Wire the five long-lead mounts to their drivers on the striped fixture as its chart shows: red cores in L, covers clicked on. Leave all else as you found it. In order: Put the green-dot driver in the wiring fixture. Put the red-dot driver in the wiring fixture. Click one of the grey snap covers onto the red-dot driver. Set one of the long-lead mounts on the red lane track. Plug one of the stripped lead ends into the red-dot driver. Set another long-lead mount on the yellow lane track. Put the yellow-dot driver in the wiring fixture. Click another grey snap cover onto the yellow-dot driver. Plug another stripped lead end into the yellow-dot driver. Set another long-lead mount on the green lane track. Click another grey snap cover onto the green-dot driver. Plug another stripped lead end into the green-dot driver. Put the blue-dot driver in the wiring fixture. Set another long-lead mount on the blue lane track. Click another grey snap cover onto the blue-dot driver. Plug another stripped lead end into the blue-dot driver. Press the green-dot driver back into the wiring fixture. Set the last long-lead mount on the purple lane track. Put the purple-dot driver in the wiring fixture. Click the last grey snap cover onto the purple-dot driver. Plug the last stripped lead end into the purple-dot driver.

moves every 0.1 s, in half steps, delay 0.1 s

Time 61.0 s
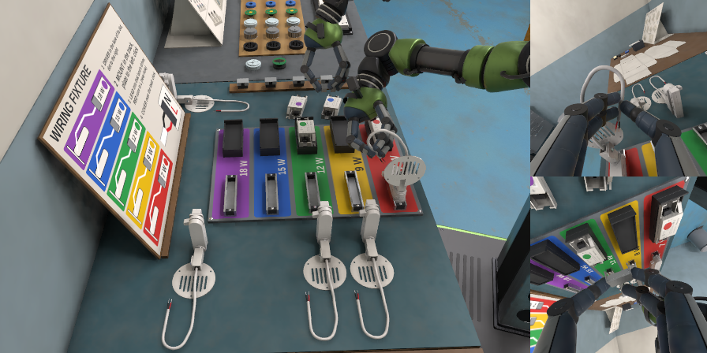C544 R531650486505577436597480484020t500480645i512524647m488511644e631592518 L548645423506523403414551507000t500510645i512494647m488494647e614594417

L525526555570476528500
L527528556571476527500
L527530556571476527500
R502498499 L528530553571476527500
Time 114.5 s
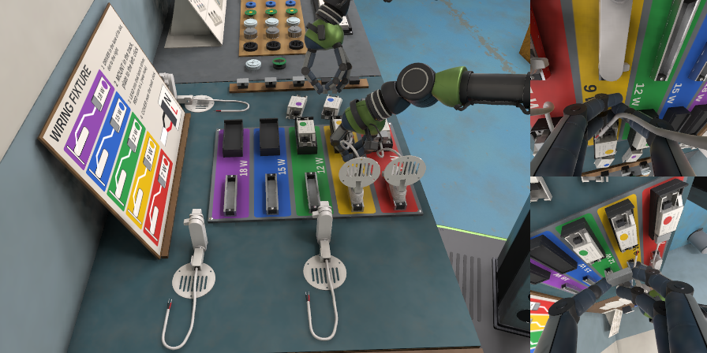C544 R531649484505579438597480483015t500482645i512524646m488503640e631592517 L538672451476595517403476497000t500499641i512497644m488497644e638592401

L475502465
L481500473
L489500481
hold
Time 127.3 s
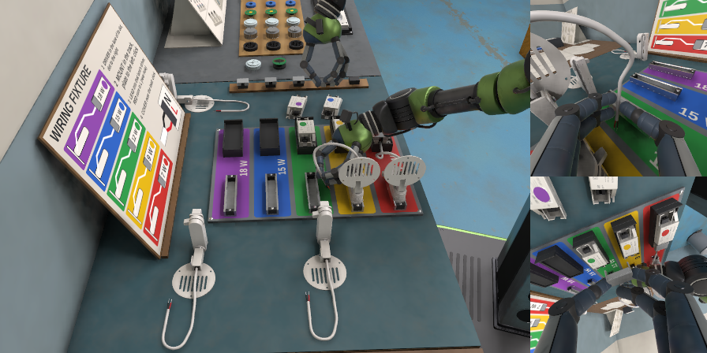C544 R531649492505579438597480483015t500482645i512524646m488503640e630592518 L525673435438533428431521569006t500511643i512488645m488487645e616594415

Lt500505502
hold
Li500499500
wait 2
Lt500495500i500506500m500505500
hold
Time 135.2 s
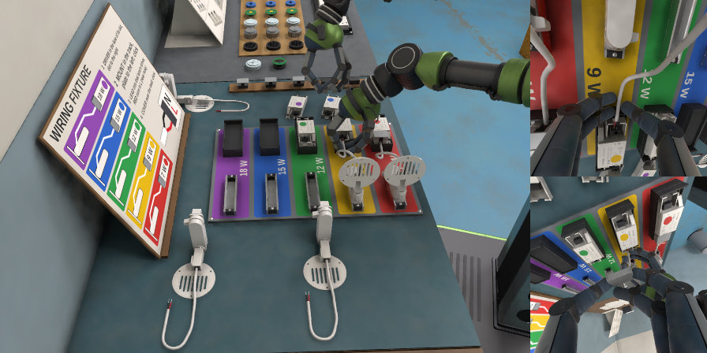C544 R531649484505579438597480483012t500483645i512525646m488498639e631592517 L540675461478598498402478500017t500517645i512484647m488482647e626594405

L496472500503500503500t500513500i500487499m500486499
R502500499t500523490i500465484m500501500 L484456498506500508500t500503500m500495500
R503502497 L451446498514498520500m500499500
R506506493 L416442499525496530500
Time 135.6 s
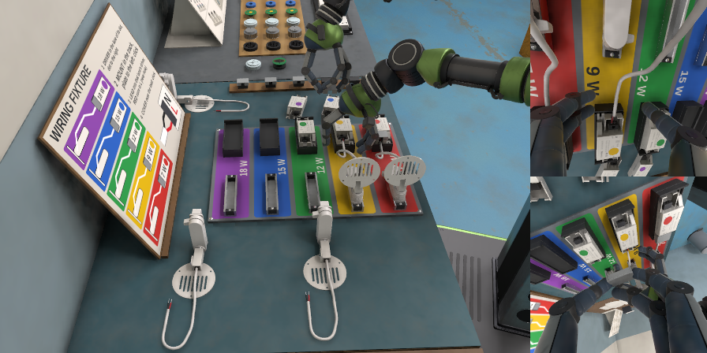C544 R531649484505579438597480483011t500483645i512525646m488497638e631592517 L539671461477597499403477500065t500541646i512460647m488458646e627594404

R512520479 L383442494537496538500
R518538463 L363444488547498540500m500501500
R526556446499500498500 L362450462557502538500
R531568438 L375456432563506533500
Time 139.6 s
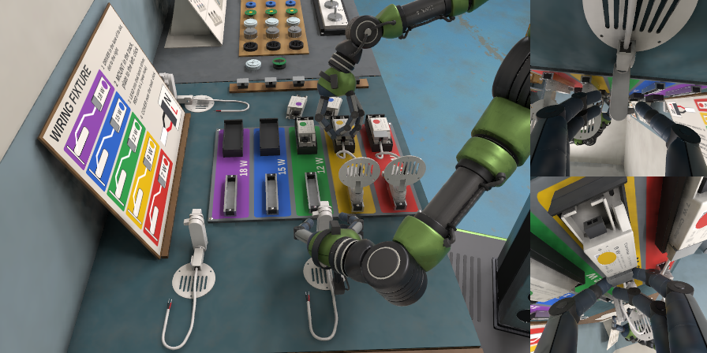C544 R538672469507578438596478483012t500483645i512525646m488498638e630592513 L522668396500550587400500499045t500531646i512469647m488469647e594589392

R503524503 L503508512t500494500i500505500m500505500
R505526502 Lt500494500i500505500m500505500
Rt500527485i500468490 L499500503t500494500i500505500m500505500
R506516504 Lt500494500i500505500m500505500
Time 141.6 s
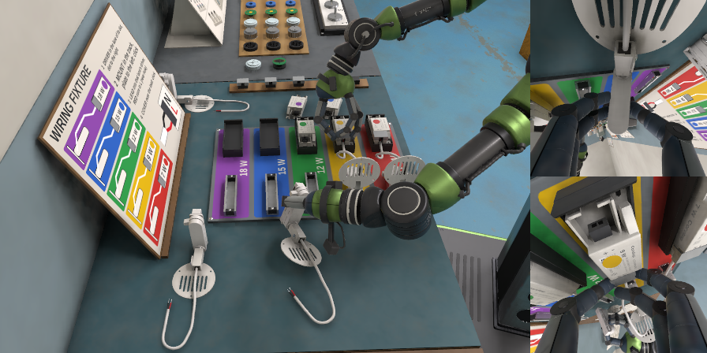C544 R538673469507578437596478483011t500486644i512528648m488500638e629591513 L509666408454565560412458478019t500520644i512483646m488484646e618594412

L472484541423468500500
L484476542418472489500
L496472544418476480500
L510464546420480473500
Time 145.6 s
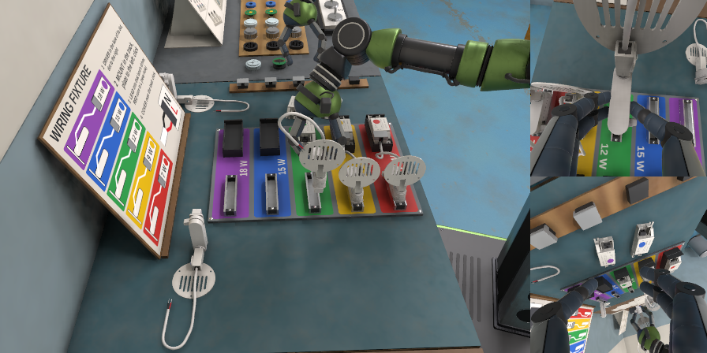C544 R519656533505578437596479482058t500462646i512537647m488537647e610583534 L520653425501586450400500499019t500520644i512483646m488484646e614594414

hold
R500496509501500502500
hold
hold
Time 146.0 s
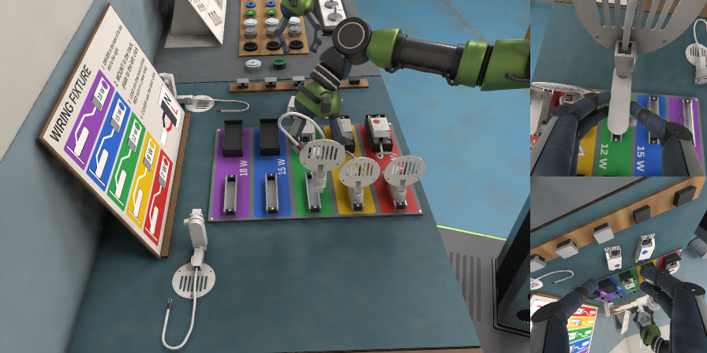C544 R518654541504578438596480481058t500462646i512537647m488537647e608580538 L520653425501586450400500499019t500520644i512483646m488484646e615594414

hold
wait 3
R503498497
hold
hold
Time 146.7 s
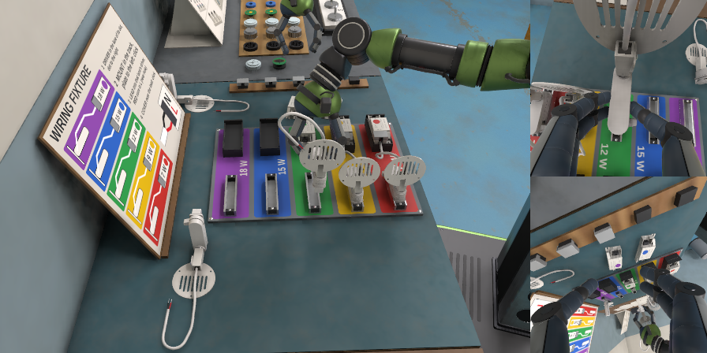C544 R518654541504579438596481481058t500462646i512537647m488537647e608580538 L520653425501586450400500499019t500520644i512483646m488484646e614594414

hold
hold
R502508499e496508502 L502508499e498510501
R502524499e496524502 L502524499e498526501
R502544499e495538502 L502544499e496542502
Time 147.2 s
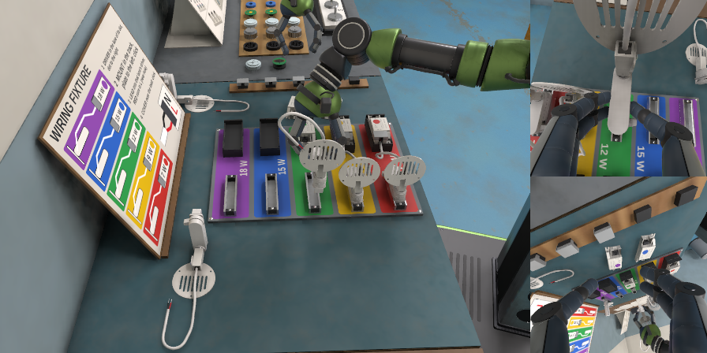C544 R518655540504579438596481481058t500462646i512537647m488537647e608581538 L520654425501586450400500499019t500520644i512483646m488484646e614595414

R502556499e493546503 L502556499e496550502
R502560499e491548504 L500562500e496552502
R502556499e495548502 L500558500e496552502
R502544499e498552501 L502544499e498552501
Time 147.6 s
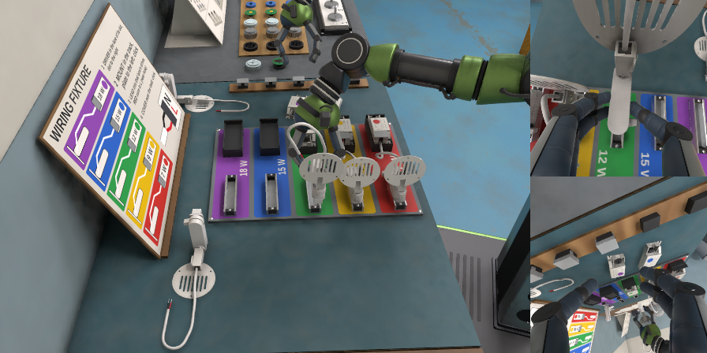C544 R518663540504578438596481481058t500462646i512537647m488537647e607588538 L520662425501586450400500499019t500520644i512483646m488484646e614602414

Re502540499 L502524499e500540500
R504510498
hold
hold
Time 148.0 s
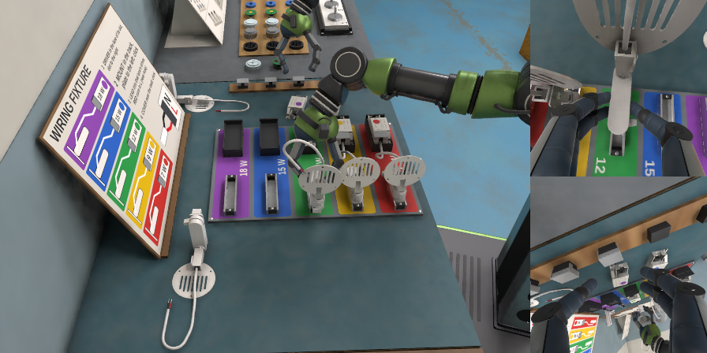C544 R518669540504579438596481481058t500462646i512537647m488537647e608595538 L520668425501586450400500499019t500520644i512483646m488484646e614609414

hold
R500502500 L502500504
R498508501 L500502509497498499500
R497520503500498500500 L499506522495498498500
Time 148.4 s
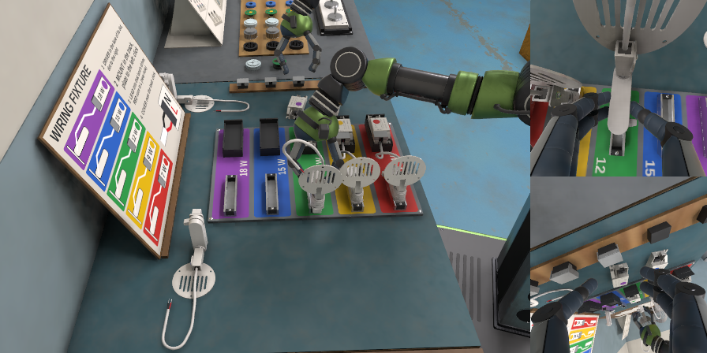C544 R518670540504579438596481481058t500462646i512537647m488537647e608595538 L520668425501586450400500499019t500520644i512483646m488484646e614609414

R497532503500496500500 L497508537491496495500
R497538503 L496512546489496494500
R499536503 L495516546489496494500
R501528502 L499520536
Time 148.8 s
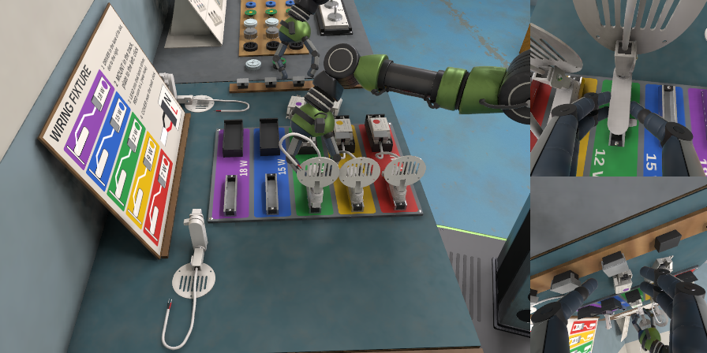C544 R517675541505578438597480483058t500462646i512537647m488537647e604592540 L520670431504584445400503497019t500520644i512483646m488484646e610609417

R503516501 L499520522497498497500
L502522510
L501524502
L502524499
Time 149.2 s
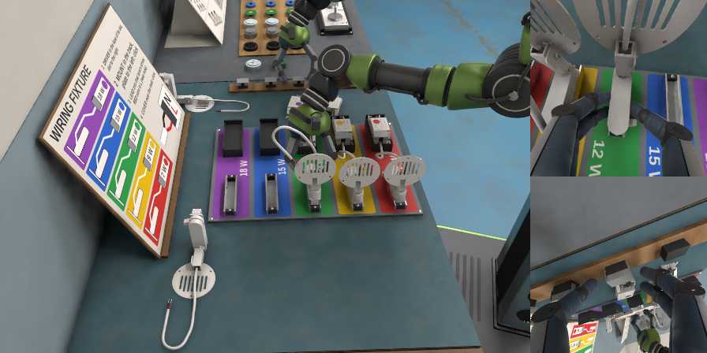C544 R517678541505578438597480483058t500462646i512537647m488537647e601590541 L519674435506582443400504496019t500520644i512483646m488484646e605608421

L502524499
L502522499
L502522499
hold
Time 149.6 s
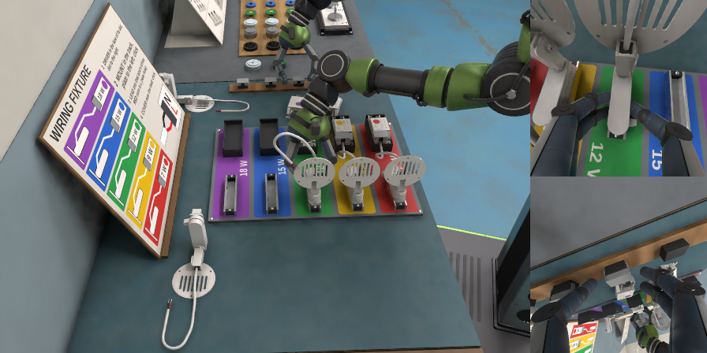C544 R517678541505578438597481483058t500462646i512537647m488537647e601590541 L519676435506582443400504496019t500520644i512484646m488484646e604608422

Lt500472486i500523490m500523490
L501510497
L503504497
R499500498 L504502498
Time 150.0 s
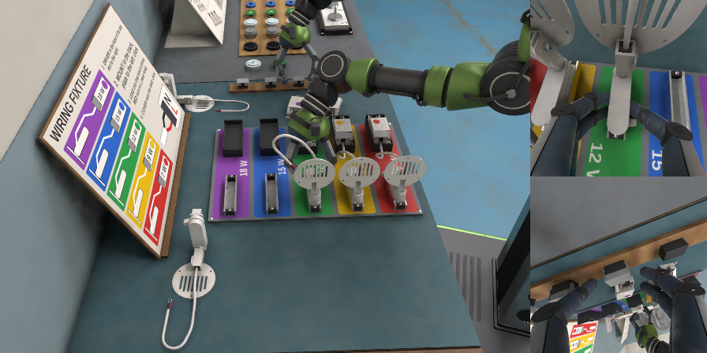C544 R517678541505579438597481483058t500462646i512537647m488537647e600589541 L519676435506582443400504496019t500519643i512483646m488483646e603608422

L504500498
hold
hold
hold
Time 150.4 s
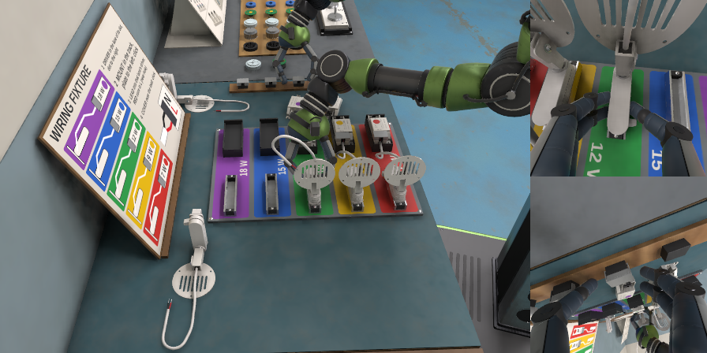C544 R517678541505579438597481483058t500462646i512537647m488537647e601590541 L519676435506582443400505496019t500520643i512483646m488483646e604608422

Rt500508500i500491500m500492500 Lt500486495i500512496m500513496
Rt500512500i500488500m500488500 L503500501t500499500i500501500m500501500
Rt500512500i500487500m500488500 Lt500501500i500499500m500499500
Rt500512500i500487500m500488500 L503498501t500502500i500497500m500497500
Rt500512500i500487500m500487500 L502494504t500503500i500496500m500496500
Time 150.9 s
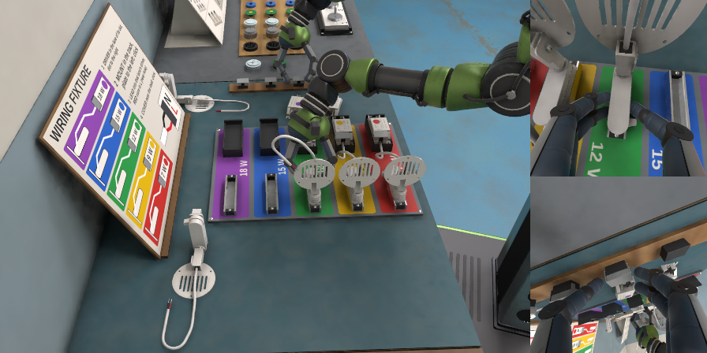C544 R517678541505579438597481483039t500472646i512528647m488528647e601590541 L519676435506582443400505496023t500522644i512482646m488482646e604608422

Rt500507498i500494498m500495498 L501486508498502501500t500506500i500491500m500491500
Rt500515493i500486494m500490495 L497468519497502499500t500508501
R502494499t500523487i500478490m500485492 L492452526492504497500t500506501
R501484497t500516492i500482493m500491496 L480440520480512489500t500502501
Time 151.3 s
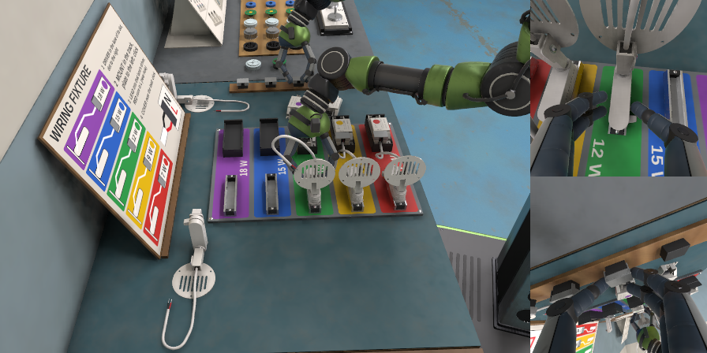C544 R517678541505579438597480483024t500480645i512524647m488517645e601590541 L519674437506582443400505496035t500527644i512475647m488475646e604608422

R502470495t500509497i500482495m500498500 L471434509465520481500
R505456482500498500500t500509498i500478494m500501502 L463430491451530469500
R504444465t500506499i500480494m500503502 L459428477440536464500
R505442434499498498500t500508498i500481494 L458428466435540459500
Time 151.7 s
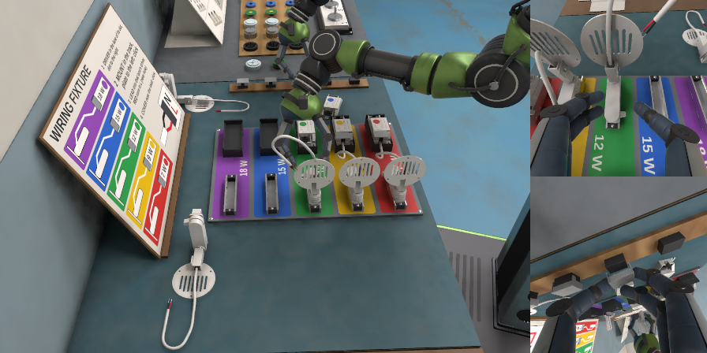C544 R517674541505579438597481483018t500482643i512526647m488509642e604592539 L515664438506570429401514505040t500529645i512472647m488472646e598606427

R506446407i500483495 L458428462434540457500
R509448388t500513496i500481494m500499500 L461430463438538460500
R509450380t500516494i500478493m500496499 L465436466443536462500
R512448376t500519492i500476491m500494497 L473452475458528471500
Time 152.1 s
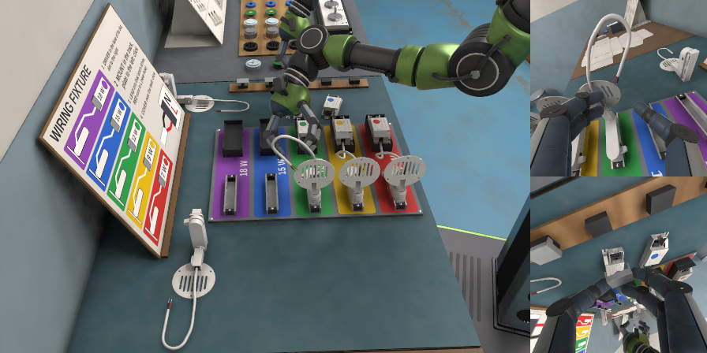C544 R517665528506579439597480484019t500481644i512525647m488510643e611598532 L507651432501538408410541516040t500529645i512472647m488472646e592603431

R515450377t500517493m500495498 L484470483474518481500
R516452385500500500500t500510497i500480494m500502501 L492484493487510491500
R515456397t500507498i500481494m500506503
R511464423
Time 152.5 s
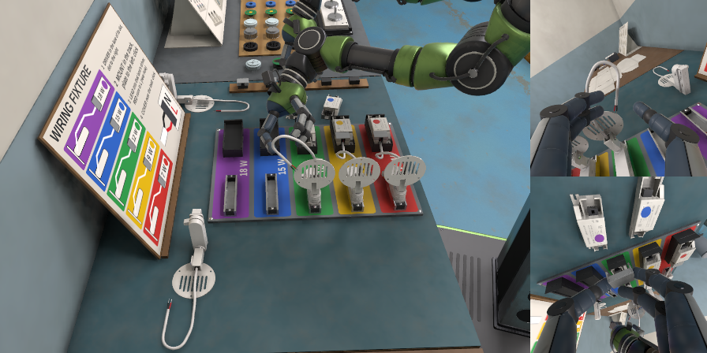C544 R519657507506579439597480484016t500483644i512526647m488506641e618602523 L503644429492520402419556518040t500529645i512472647m488472646e591603432

R510476449m500503501
hold
hold
hold
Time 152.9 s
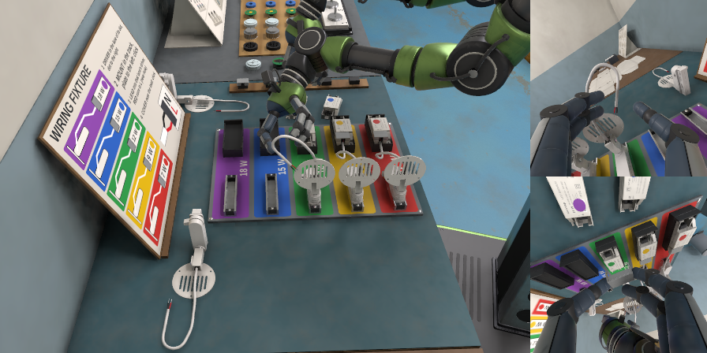C544 R520652497506579439597480484019t500482644i512525647m488511643e620603520 L503644429492519402420557518040t500529645i512472647m488472646e591603432

hold
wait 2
L503500497
hold
hold
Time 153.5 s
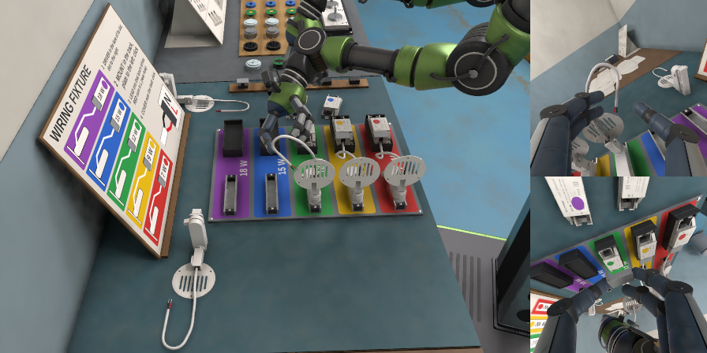C544 R520652497506579439597480484019t500482644i512525647m488511643e620603520 L503644429492519402420557518040t500529645i512472647m488472646e591603432

hold
L501498493t500496500i500504500m500504500
L502498484499500503500i500505500
L501500469t500496500m500504500
L502502455500500504500t500496500i500505500m500504500
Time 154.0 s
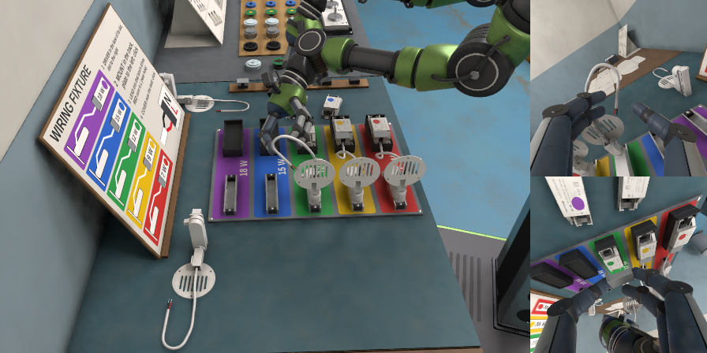C544 R520652497506579439597480484019t500482644i512525647m488511643e620603520 L503644427492519402419556518034t500526645i512475647m488475646e591604431

L502502455t500496500i500505500m500504500
L501502464t500496500i500505500m500504500
L501502478t500496500i500505500m500504500
Lt500496500i500505500m500504500
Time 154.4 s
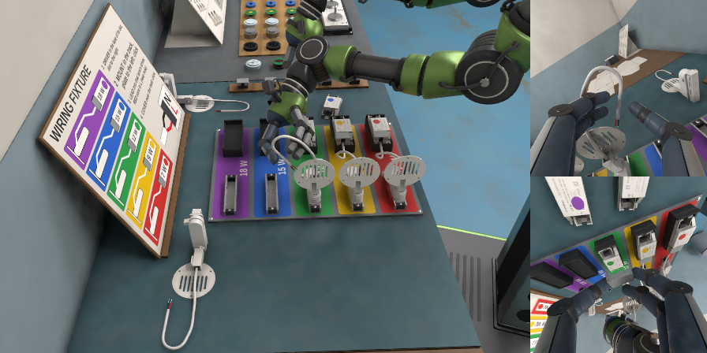C544 R520652497506579439597480484019t500482644i512525647m488511643e620603520 L503645420491519402418555518024t500522645i512481647m488479646e594605428

Lt500496500i500505500m500504500
Lt500496500i500505500m500504500
Lt500496500i500505500m500504500
Lt500496500i500505500m500504500
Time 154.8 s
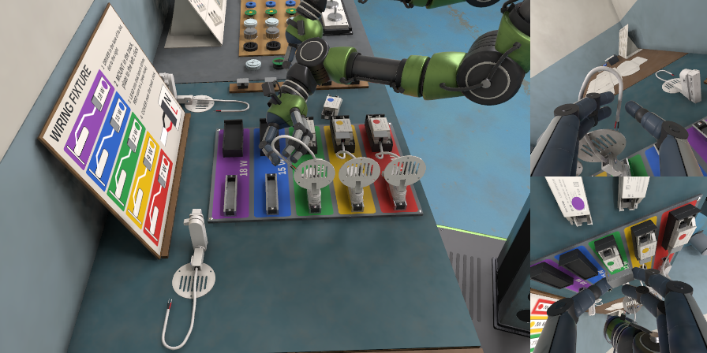C544 R520652497506579439597480484019t500482644i512525647m488511643e620603520 L503645420491519402418555518015t500517645i512486647m488484646e594605427

Lt500496500i500505500m500504500
Lt500496500i500505500m500504500
Lt500496500i500505500m500504500
Lt500496500i500505500m500504500
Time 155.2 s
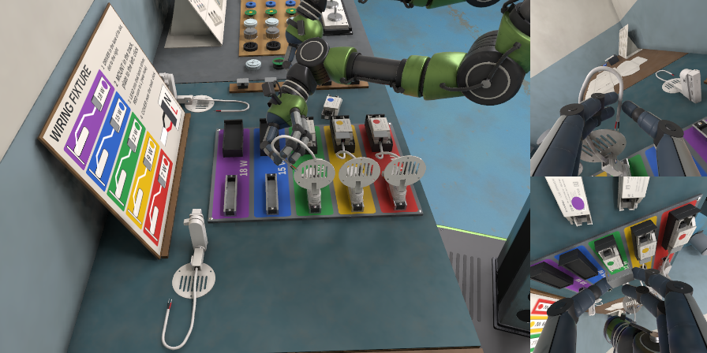C544 R520652497506579439597480484019t500482644i512525647m488511643e620603520 L503645420491519402418555518005t500512645i512492647m488488646e594605427

Lt500498500i500506500m500505500
Lt500501500i500501499m500505500
Lt500496498i500504498m500502499
Lt500492497i500506497m500504498
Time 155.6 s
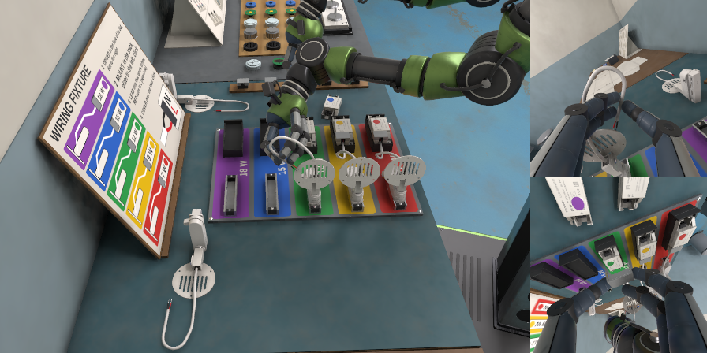C544 R520652497506579439597480484019t500482644i512525647m488511643e620603520 L503645420491519402418555518003t500513646i512494647m488492647e594605427

Lt500488496i500509497m500506497
hold
hold
Lt500491496
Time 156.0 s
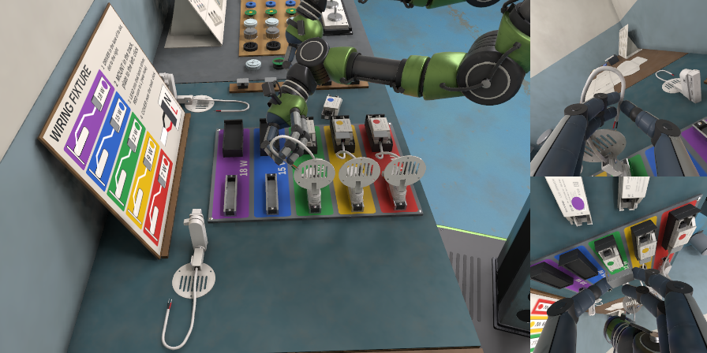C544 R520652497506579439597480484019t500482644i512525647m488511643e620603520 L503645420491519402418555518000t500510646i512494647m488492646e594605427

R503498497t500507498m500501500 Lt500485493i500513494m500511495
R501498493t500506498i500482494 L500496500t500478488i500519490m500517492
R502494479i500483494 L498494501501498502500t500476487i500520489m500518491
R503490463i500484495m500501501 L496490502503498503500t500477487
R503486448t500507498i500485496m500501501 L498492510514494507500
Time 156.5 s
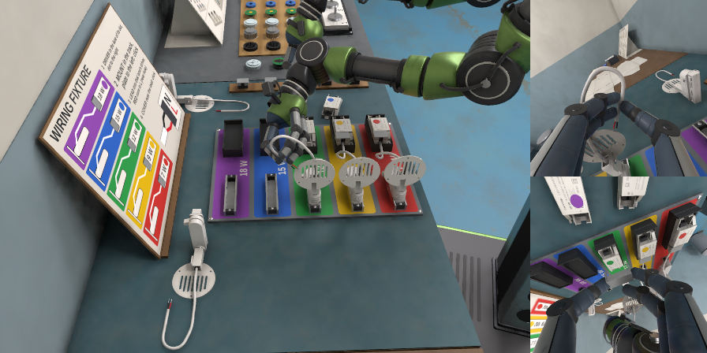C544 R520652496506579439597480484021t500480645i512524647m488511643e620603520 L503645420491519402418555518000t500509645i512494647m488492646e594605427

R504484441 L503498521529490511500
R505486447i500486496m500501500 L511508534546486519500
R504490461 L519520546557480525500
R503494477 L524526553565478528500
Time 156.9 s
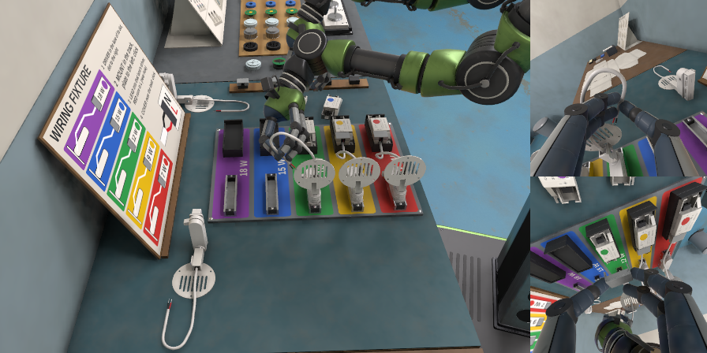C544 R521650487506579439597480484021t500480645i512523647m488513644e621604517 L503645422495532405414547521000t500508644i512495647m488496645e594605427

L526528556570476528500t500484491m500510495
L529532559571476527500
L538548570579472528500i500518490
L501498506498498501500m500511494 B500500500
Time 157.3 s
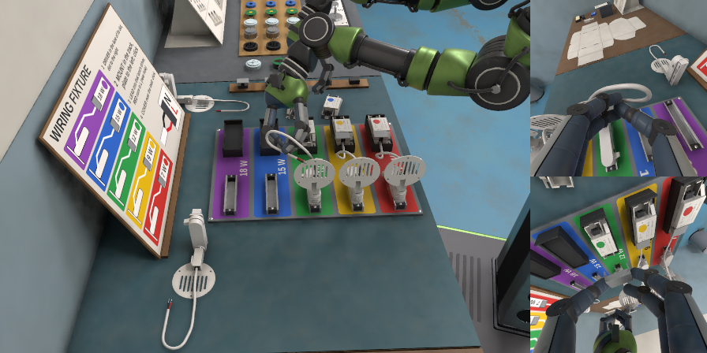C544 R521649483506579439597480484022t500480645i512523647m488513644e621603516 L504646427496560420407527525000t500502642i512497646m488499643e598606424

Lt500484491
L500496504502496504500
hold
Li500519490
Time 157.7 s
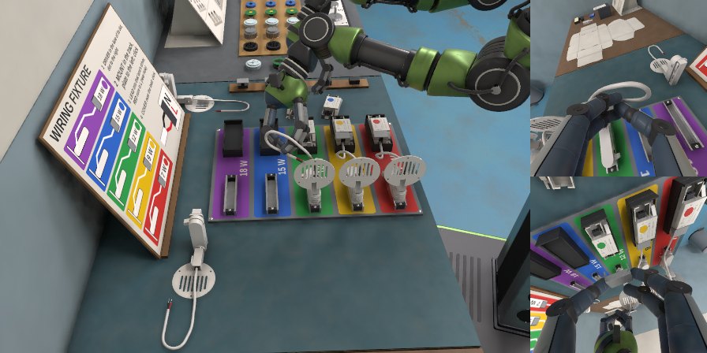C544 R520649484506579439597480484022t500480645i512523647m488513644e621604517 L504646427495557418408529526000t500502642i512497647m488499643e598606424

Lm500512494
R503498501
L505502506
hold
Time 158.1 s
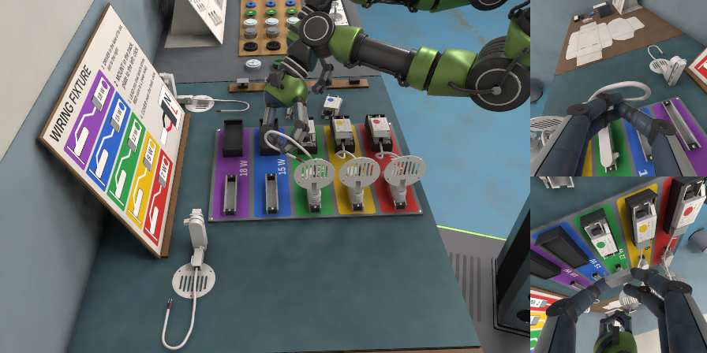C544 R521649483506579439597480484022t500480645i512523647m488513644e621604516 L504646427495558419407527525000t500502642i512497647m488499643e598606424

L504502505497498499500
L503500503494500496500
L503498497486502493500
L501496493478504490500
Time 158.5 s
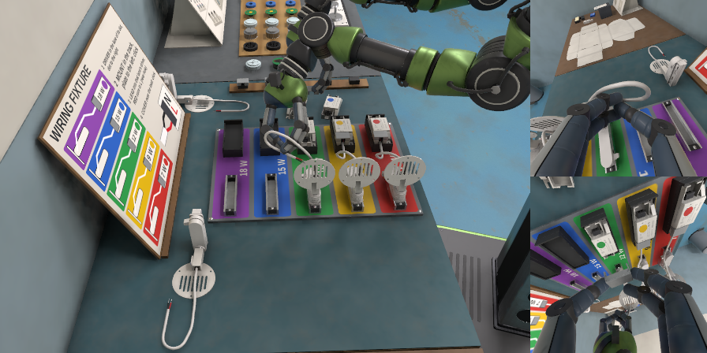C544 R520649483506579439597480484022t500480645i512523647m488513644e621604516 L504646427496557418407529525000t500502642i512497647m488499644e597606425

L499494487470506487500
L495492485465508485500
L494492483462510484500
L494492483463510486500t500483489
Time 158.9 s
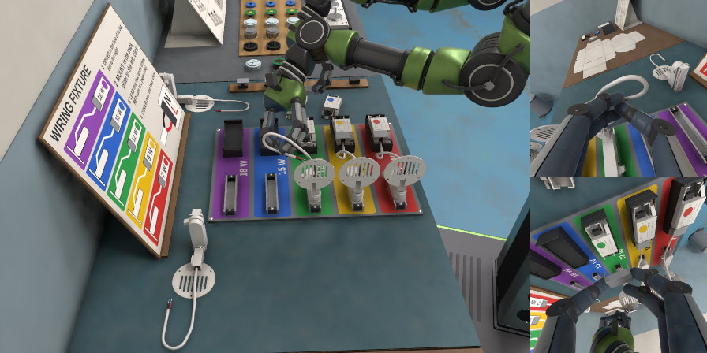C544 R521649484506579439597480484022t500480645i512523647m488513644e621604516 L503645425496544411410538523000t500503643i512498646m488499643e595605426

L495492485467510486500
L497492488473508488500
L499496492481506491500
L500496496
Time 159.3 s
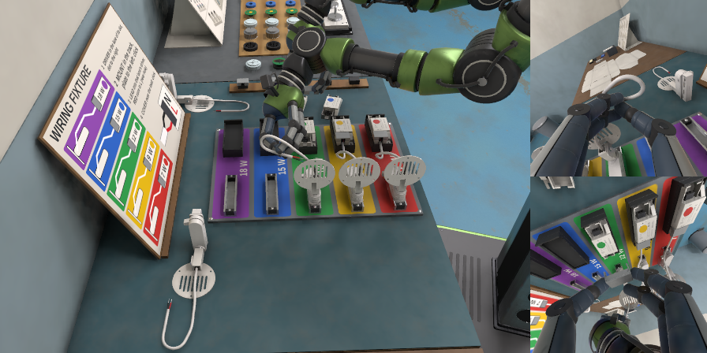C544 R520649483506579439597480484022t500480645i512523647m488513644e621604516 L502644422494527404415550519000t500503643i512498646m488499643e593604428

L501498497
hold
hold
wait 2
L503498501t500485491i500515491m500509495
